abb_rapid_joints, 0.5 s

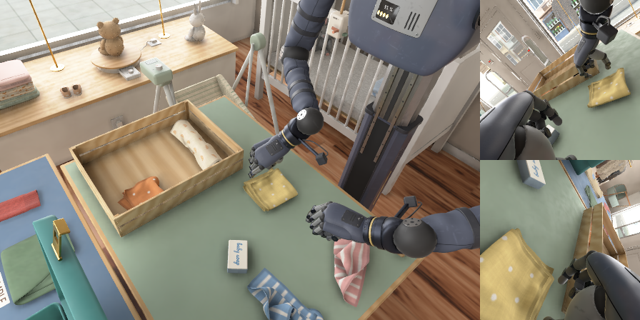R joints -1 17 -51 104 -31 -86 54, 367 -131 848, -4 -35 -94, 99 -12 0, 32, tips 15 14 124, 15 79 125, 6 43 74, -10 41 66, -22 39 59. L joints 19 49 -51 95 -72 37 103, 426 135 918, 9 -36 -93, -24 90 -37, 29, tips 15 -16 124, 15 -78 125, 6 -44 74, -10 -40 65, -21 -39 60. Torso joints 878. Base. Camera 872 328 1604, -46 -51 -72, -76 65 3
T_ROB_R: MoveAbsJ [-1.1,17.2,-50.8,103.8,-31.5,-85.6,53.6], vmax, fine, tool0;
T_ROB_R: g_MoveTo 32.1;
T_ROB_R: Set_thumb [15.0,14.2,124.1];
T_ROB_R: Set_index [15.5,79.3,124.9];
T_ROB_R: Set_middle [6.3,43.3,74.2];
T_ROB_R: Set_ring [-9.6,40.5,65.7];
T_ROB_R: Set_little [-21.6,39.1,59.5];
T_ROB_L: MoveAbsJ [18.7,49.3,-50.9,95.0,-71.8,37.5,102.7], vmax, fine, tool0;
T_ROB_L: g_MoveTo 29.4;
T_ROB_L: Set_thumb [15.1,-16.2,124.4];
T_ROB_L: Set_index [14.9,-77.6,125.1];
T_ROB_L: Set_middle [6.4,-43.6,74.4];
T_ROB_L: Set_ring [-9.6,-40.5,65.5];
T_ROB_L: Set_little [-21.4,-39.1,59.9];
Set_torso [877.6];
Set_base [0.0,0.0,0.0];

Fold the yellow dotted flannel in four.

T_ROB_R: MoveAbsJ [-5.2,19.8,-47.6,112.1,-24.5,-76.9,59.5], vmax, fine, tool0;
T_ROB_R: g_MoveTo 32.4;
T_ROB_R: Set_thumb [15.4,13.5,124.0];
T_ROB_R: Set_middle [6.4,43.3,74.3];
T_ROB_R: Set_ring [-9.6,40.6,65.7];
T_ROB_R: Set_little [-21.4,39.1,59.5];
T_ROB_L: MoveAbsJ [18.7,49.3,-50.9,95.0,-71.9,37.4,102.7], vmax, fine, tool0;
T_ROB_L: g_MoveTo 30.0;
T_ROB_L: Set_thumb [15.0,-15.2,124.3];
T_ROB_L: Set_index [15.1,-76.9,125.3];
T_ROB_L: Set_middle [6.5,-43.7,74.5];
T_ROB_L: Set_ring [-9.6,-40.5,65.6];
T_ROB_L: Set_little [-21.2,-39.1,60.0];
Set_base [-0.1,0.0,0.0];
